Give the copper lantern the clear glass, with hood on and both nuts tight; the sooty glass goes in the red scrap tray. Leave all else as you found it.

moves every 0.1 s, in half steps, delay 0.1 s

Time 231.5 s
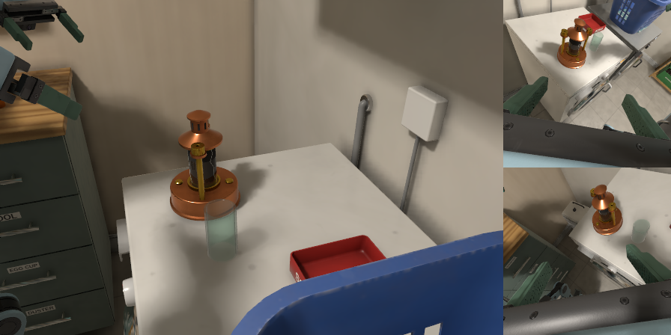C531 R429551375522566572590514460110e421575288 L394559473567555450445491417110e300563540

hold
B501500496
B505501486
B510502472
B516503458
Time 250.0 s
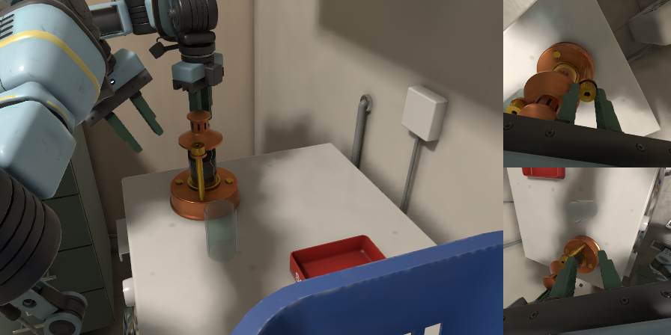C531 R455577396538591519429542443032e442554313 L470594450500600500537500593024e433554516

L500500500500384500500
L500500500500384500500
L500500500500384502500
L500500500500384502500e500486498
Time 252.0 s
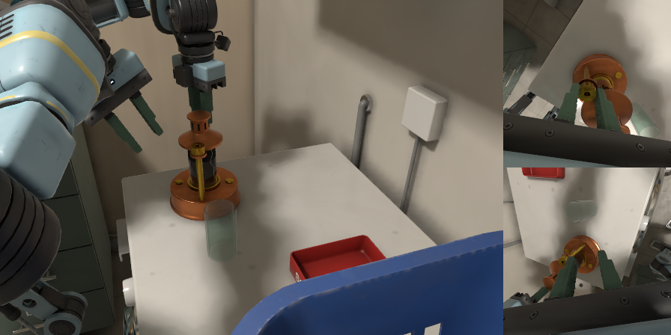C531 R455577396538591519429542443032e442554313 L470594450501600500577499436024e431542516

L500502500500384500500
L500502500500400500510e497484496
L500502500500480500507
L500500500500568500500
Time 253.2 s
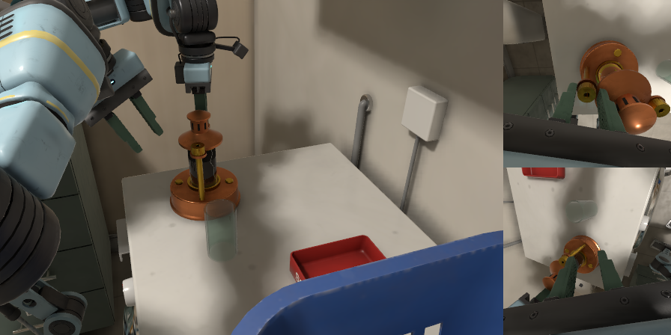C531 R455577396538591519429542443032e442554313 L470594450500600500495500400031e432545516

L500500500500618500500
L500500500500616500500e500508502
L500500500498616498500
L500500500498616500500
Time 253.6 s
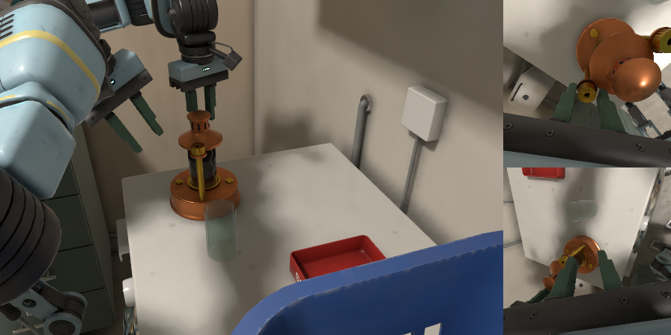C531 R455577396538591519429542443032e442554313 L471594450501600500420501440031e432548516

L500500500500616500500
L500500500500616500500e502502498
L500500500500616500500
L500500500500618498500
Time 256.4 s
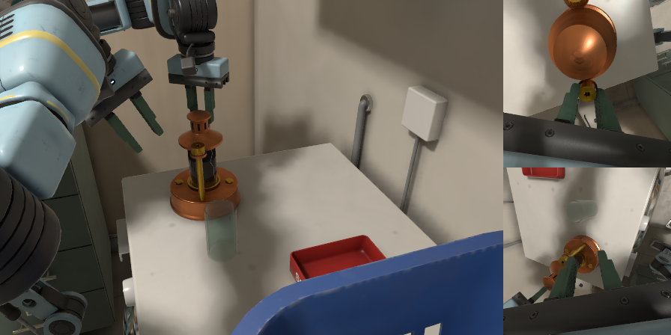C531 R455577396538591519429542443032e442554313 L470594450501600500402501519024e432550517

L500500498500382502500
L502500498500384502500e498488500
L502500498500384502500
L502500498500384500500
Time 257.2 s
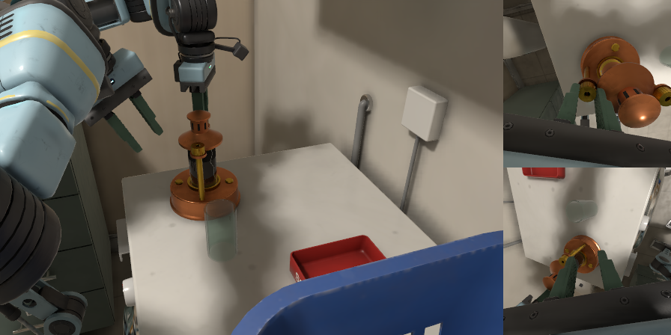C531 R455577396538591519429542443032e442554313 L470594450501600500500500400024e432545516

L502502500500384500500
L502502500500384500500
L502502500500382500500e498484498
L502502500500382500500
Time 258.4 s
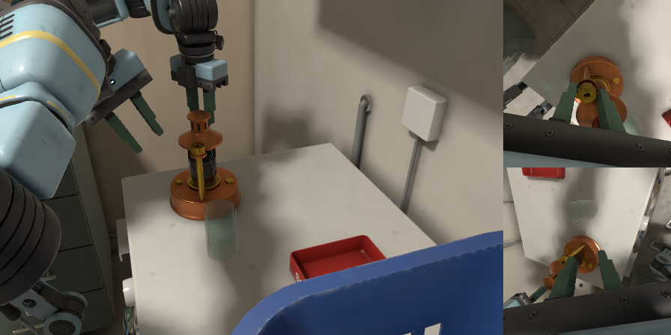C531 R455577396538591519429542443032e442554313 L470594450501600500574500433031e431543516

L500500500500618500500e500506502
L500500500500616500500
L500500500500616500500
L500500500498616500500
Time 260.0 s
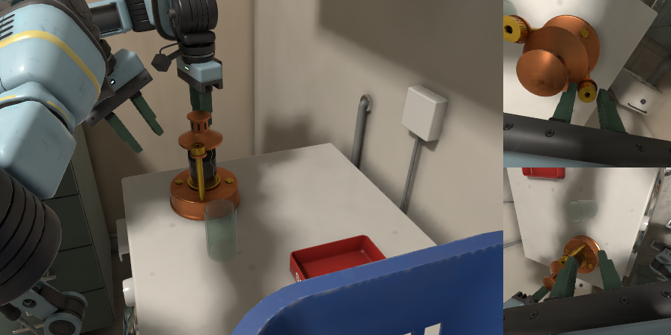C531 R455577396538591519429542443032e442554313 L470594450500600500456500590031e433552516

L500500500500616500500
L500500500500616500500
L500502500500616500500
L500500500498602500482
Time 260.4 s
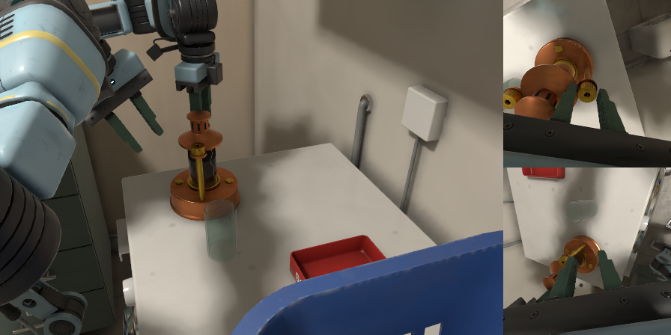C531 R455577396538591519429542443032e442554313 L470594450501600501541499591031e433553516

L500500500498520500500e498496502
L500500502500430500500
L500500500502390500500
L500500500500384500500
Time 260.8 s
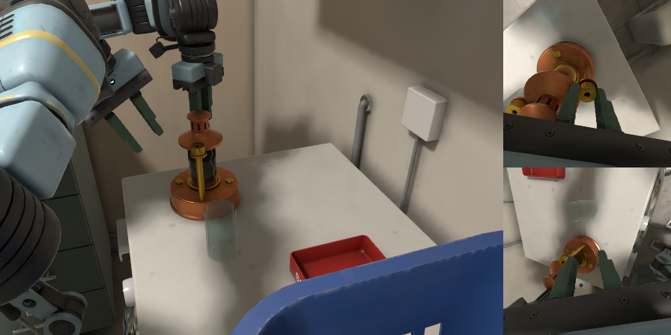C531 R455577396538591519429542443032e442554313 L470594450501600500537500593024e433553516

L500500500500384500500e498492502
L500500500500382502500
L500500500500384502500
L500502500500384500500e498488500
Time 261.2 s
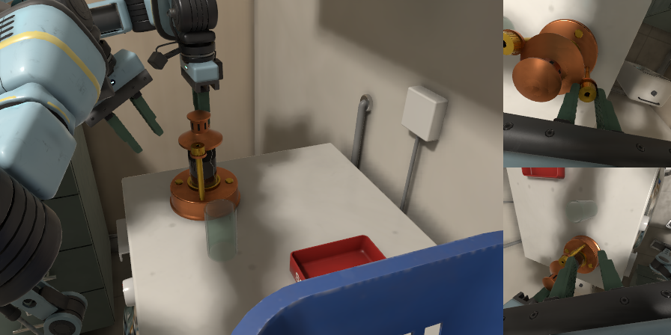C531 R455577396538591519429542443032e442554313 L470594450501600500452500588024e433552516

L500502500500382500500
L500502500500384502500
L500502500500384500500
L500502498500384502500
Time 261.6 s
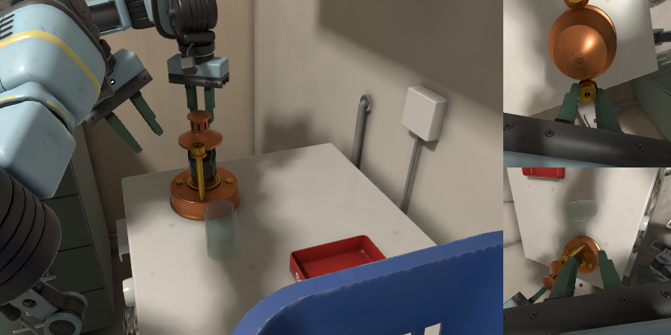C531 R455577396538591519429542443032e442554313 L470594450501600500402501519024e432550517

L500502498500384502500e499484496
L502502498500382500500
L502502500500384502500
L502502500500384502500
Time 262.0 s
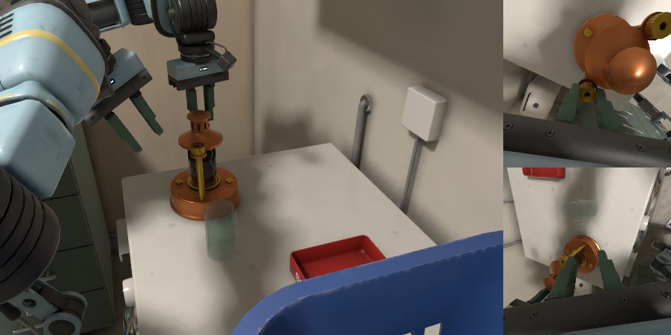C531 R455577397538591519429542443032e442554313 L470594450501600500423501436024e432547517

L502502500500384500500
L502502500500384500500
L502502500500382500500e498484498
L502502500500384500500
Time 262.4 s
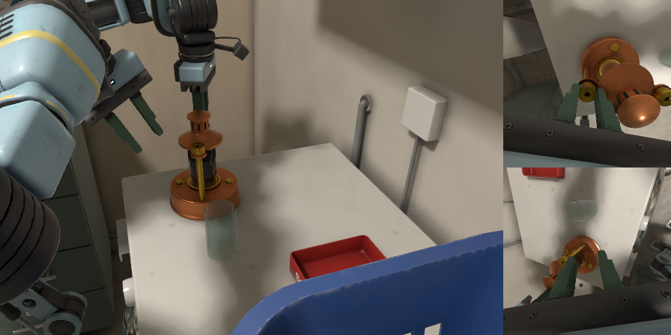C531 R455577396538591519429542443032e442554313 L470594450501600500500500400024e432546516

L500502500500384500500
L500502500500384500500
L500502500500382502500
L500502500500384502500e498484498
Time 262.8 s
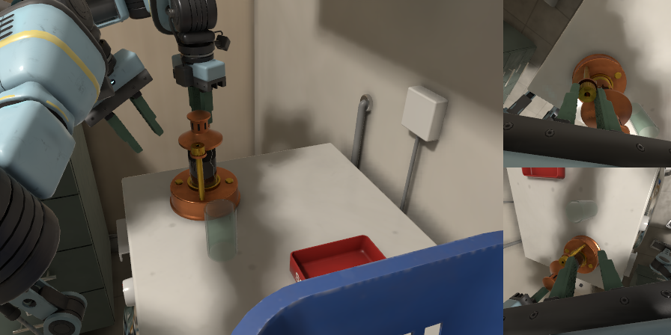C531 R455577396538591519429542443032e442554313 L470594450501600500577499436024e431543516

L500502500500384500500
L500500500500392500500
L500496500500432502500
L500490500
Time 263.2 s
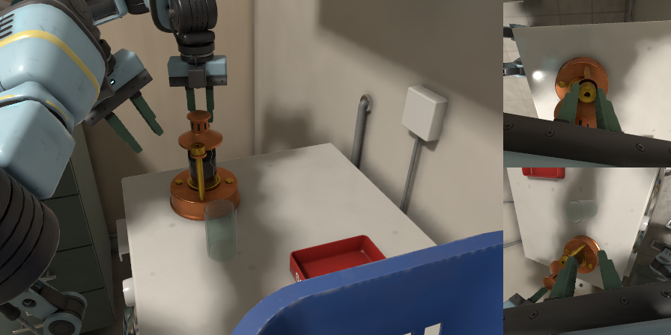C531 R455577396538591519429542443032e442554313 L470594450501600500599499512024e431540516

L500490500500496500500
hold
hold
hold
R514502520500512512500 L502478500
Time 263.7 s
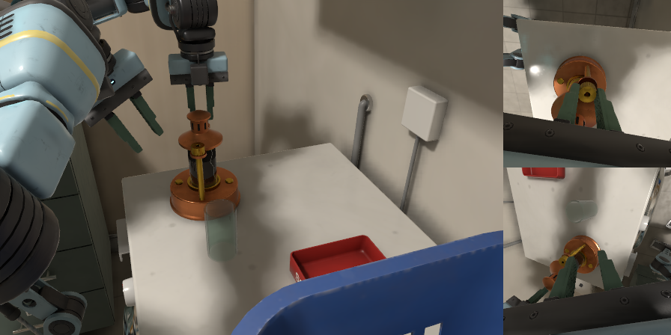C531 R455577396538591519429542443032e442554313 L470592450500600500599500517024e431539516

R528504542500524524500e523482551 L502460502500506500500
R541504558497536531500e525460575 L515472514500534500500e494488501
R546502567494544536500e523450587 L527500526500566500500
R549502571492546536500e518444600 L536528530500584500500
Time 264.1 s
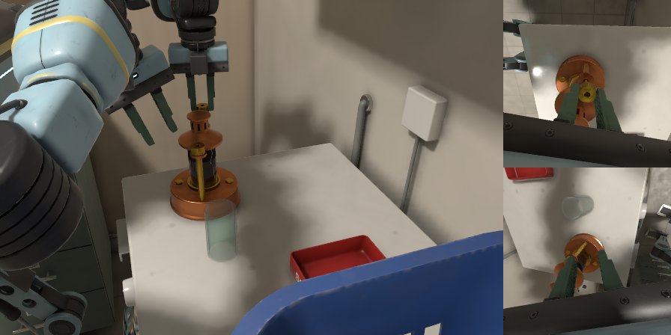C531 R461578404526596513415529456032e446549323 L472587451500600500600500505024e430537516

R548502567492544534500e511452600 L538552532500590500500
R538500552492536526500e505466586 L538562532500594498500
R525500536493526516500e499474563 L536562530500594498500
R513500518497514507500e498482533 L533560529500594500500
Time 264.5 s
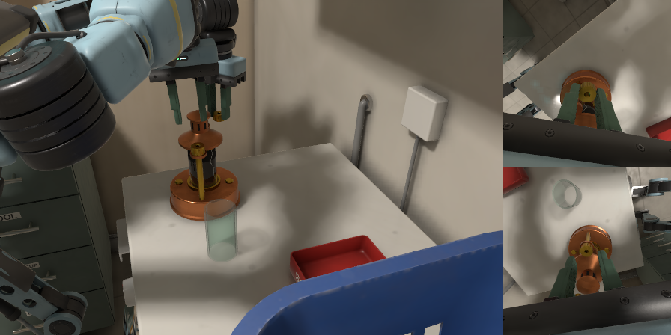C531 R470578419503600502401503484032e448539345 L480597458500600500582500443024e431545517

L533560529500594500500
L533558527498594498500
R500500500500500500500 L533560529498596498500
L533560529500594498500
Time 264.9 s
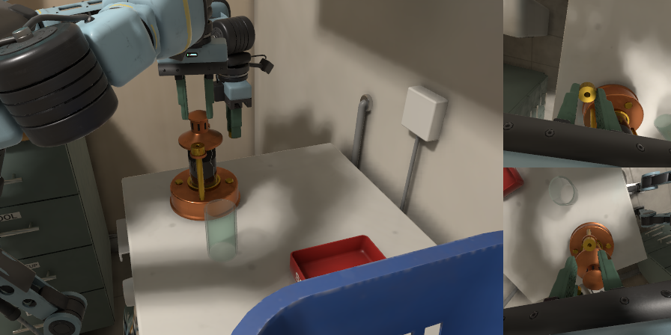C531 R472578421500600500400500490032e448537349 L487610464500600500524500403024e432553518

L531560527500592500500
L524564520500576500500
R500500498 L517564513500554498500
L507552507500530500500
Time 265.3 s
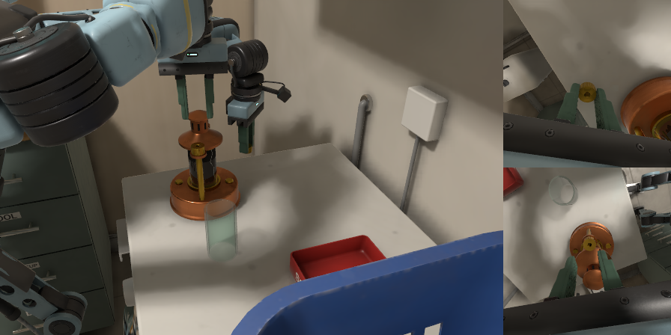C531 R472578421500600500400500490032e448537349 L494623470500600500460500408024e433561517

L503534504
L500524500
L500516500
L498510500
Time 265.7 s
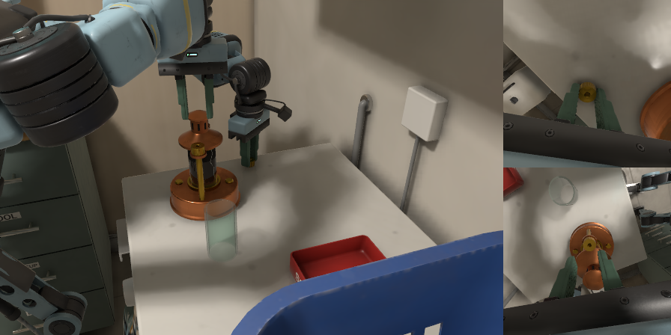C531 R472578421500600500400500490032e448537349 L495632471500600500449500414024e433566516

hold
hold
hold
R498518502500502500500 L498508500498500500510
R494538503502504500500
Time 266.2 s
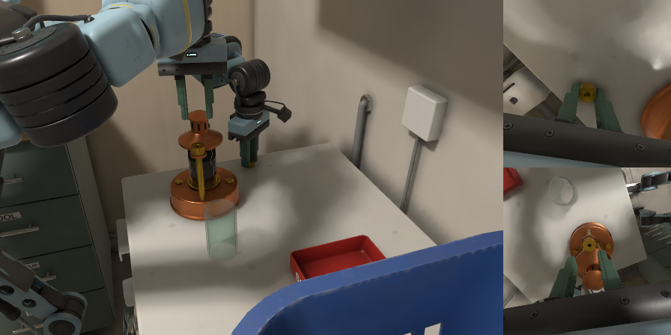C531 R472578421500600500400500490032e448537349 L495632471500600500449500414024e433566516

R494546503502504500500 L500508500
R498544500
R498540500
R498534500
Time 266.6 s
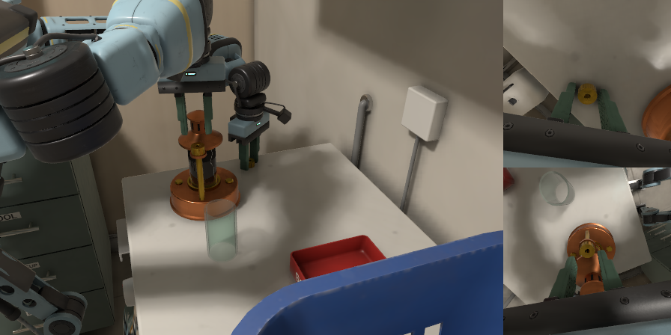C531 R471587421500600501400500493032e449542347 L495634471500600500449500414034e433566516

R500528500
R500520500500500500481 L500496500
R500510500 L500478500
L496454501500498498538
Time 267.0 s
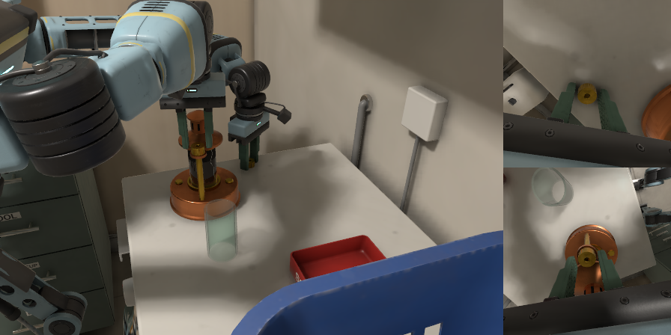C531 R471594421500600501400500493031e450545347 L495633471500600500449500414034e433566516

L484432499499496494500
L469418497496496490500e475452543
L455414496493494485500
L446414495493490481500
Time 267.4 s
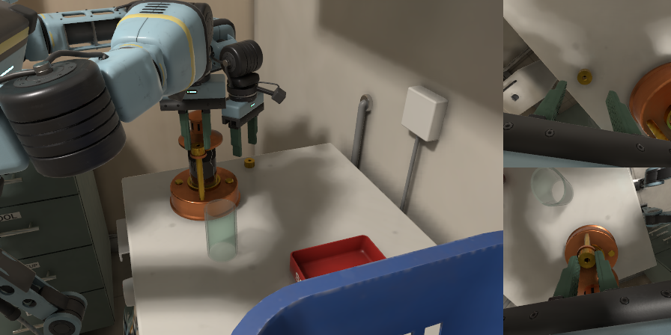C531 R471594421500600501400500493024e450545347 L491620471504600498451501413066e430559521

L442414496490490479500
R500500500500492500500 L442416496491490481500
R500500500500452500500 L442414494491490481500
R500500500500406500500 L442414494489492482500
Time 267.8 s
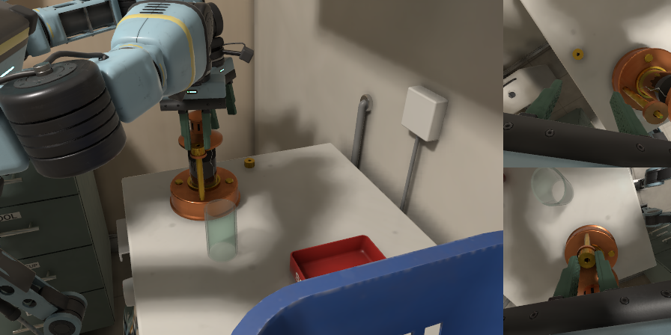C531 R471594421500600501400500491024e450545347 L479601470520598493457502410072e420551534

R500500500500386500500 L442416496489492482500
R500500500500392500500 L447422497491492483500e455470532
R500500500500432500500 L459440495492494487500
L471458497494496491500
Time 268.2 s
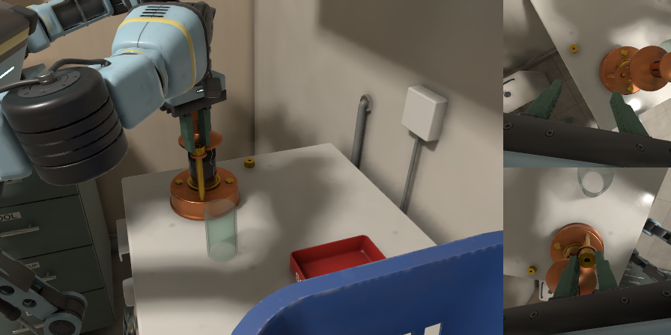C531 R471594421500600501434501425024e450547347 L466583468535593487463501407072e410545541

L486478498
hold
hold
hold
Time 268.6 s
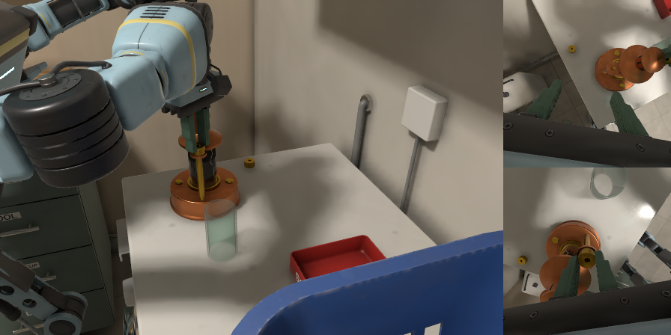C531 R471594421500600501442501419024e450548347 L462577468539591486465500406072e407543543

R500500500500452500500
R500500500500402500500
R500500500500384500500
R500500500500384500500
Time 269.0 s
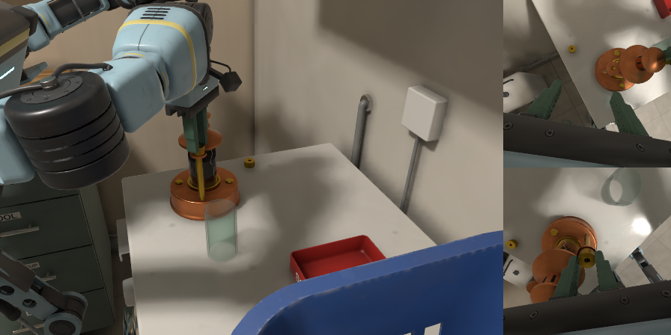C531 R471594421500600501474501403024e450549347 L462577468539591486465500406072e407543543

R500502500500384500500
R500502500500384500500
R500502500500382500500
R500502502500384500500
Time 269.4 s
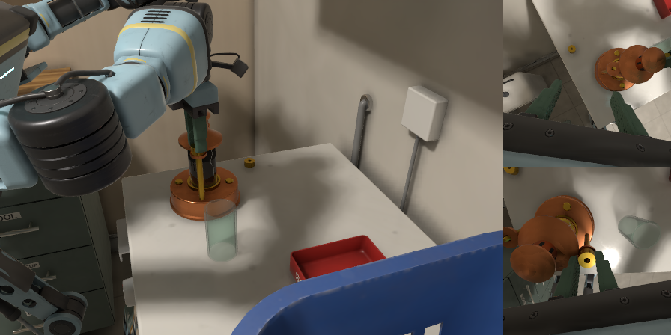C531 R471594421500600501558501419024e451551347 L462577468539591486465500406072e407543543

R500502502500384500500
R500502502500384500500
R500502502500384500500e500500502
R500502502500384500500
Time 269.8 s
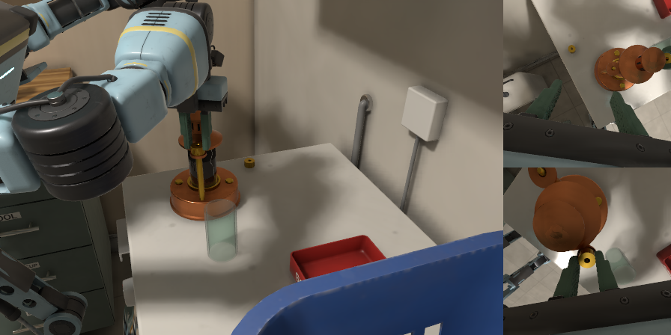C531 R471594421500600501600500493024e451552347 L462577468539591486465500406072e407543543

R498502502500384500500
R498502502500384500500
R498502502500382500500
R498502502500384500500
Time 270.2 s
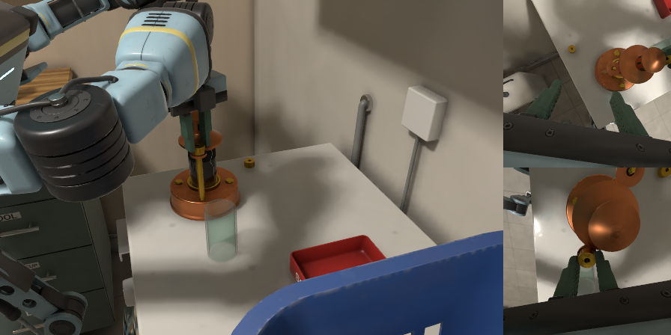C531 R471594421500600501569499572024e451553347 L462577468539591486465500406072e407543543

R498502502500384500500
R498502500500382500500
R498502500500382502500
R498502500500384502500
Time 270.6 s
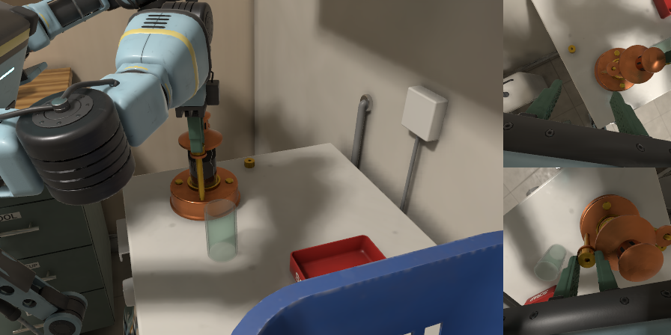C531 R471594421500600501488499599024e451554348 L462577468539591486465500406072e407543543

R498502500500384500500
R498502500500400500510e500494498
R498502500500480500507e497472496
R500502500500568500500
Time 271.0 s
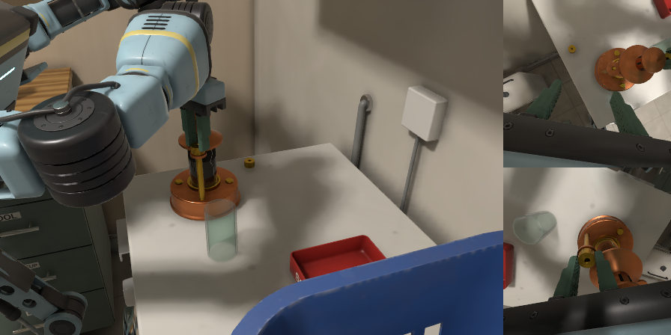C531 R471594421500600501419500558025e451554348 L462577468539591486465500406072e407543543

R502498500500610500500
R500502500500616502500
R500500500500616500500e497486496
R500498500500616500500
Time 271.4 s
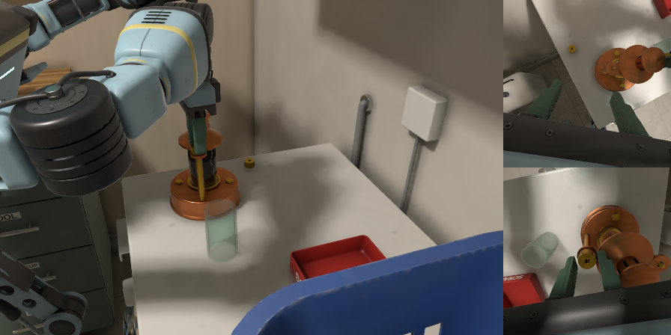C531 R471594421500600501472499596031e451551347 L462577468539591486465500406072e407543543

R500498500500616500500
R500502500500616500500
R500500500500616500500
R500500500500616500500
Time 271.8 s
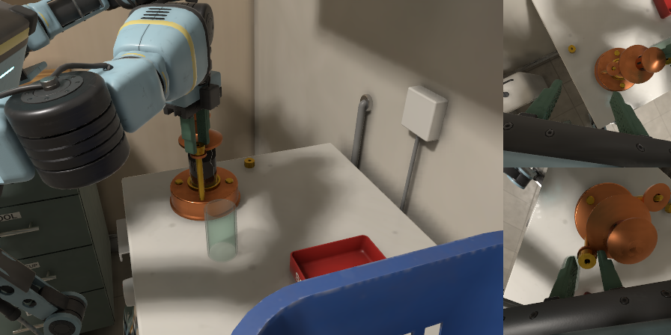C531 R471594421500600501556500583031e450548347 L462577468539591486465500406072e407543543

R500500500500616500500
R500500500500618500500e498486498
R500500500500618500500
R500500500500616500500
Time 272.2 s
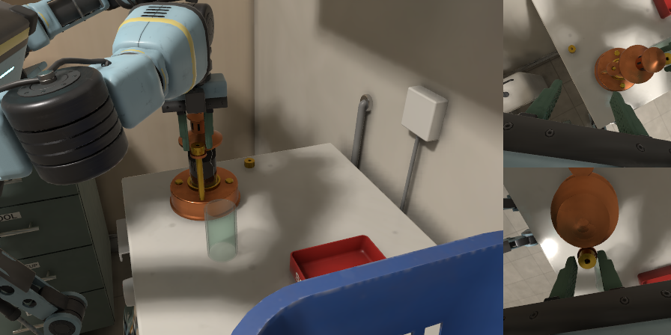C531 R471594421500600501600500509031e450546347 L462577468539591486465500406072e407543543

R500500500500616500500
R500500500500616500500
R500500500500616500500e496480499
R500500500498616500500
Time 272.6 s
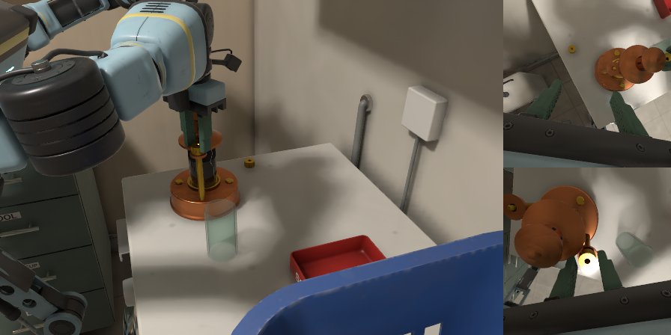C531 R471594421500600501571501429031e449544346 L462577468539591486465500406072e407543543

R500498500498616500500
R500500500500616500500
R500500500500616500500
R500500500500616500500
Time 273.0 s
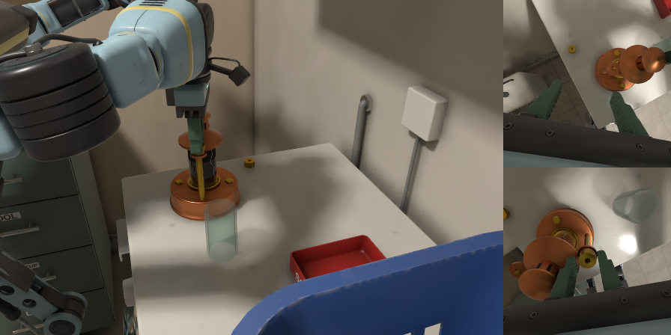C531 R471594421500600501490501400031e449540347 L462577468539591486465500406072e407543543

R500500500500618500500
R500500500500618500500
R500500500500616500500e493474505
R500500500500600500482
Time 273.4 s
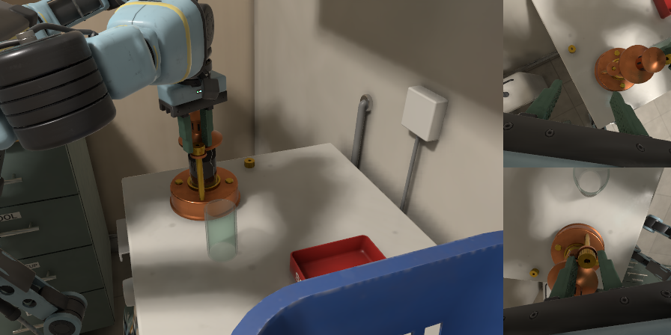C531 R471594421500600501417501444031e448537347 L462577468539591486465500406072e407543543

R500498500500518500500
R500500500500432500500
R500500500500392500500
R500500500500384500500
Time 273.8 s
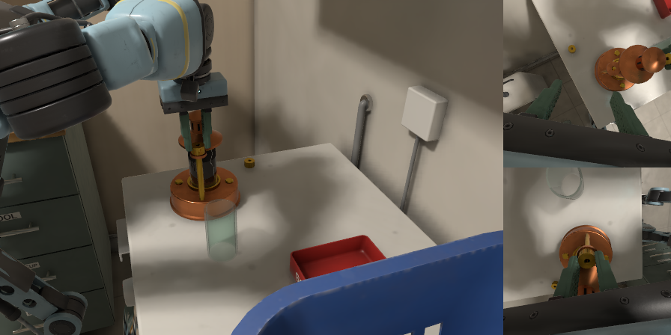C531 R471594421500600501409501458024e447536347 L462577468539591486465500406072e407543543

R500500500500382500500
R500500500500382500500
R500500500500384500500
R500500500500382500500
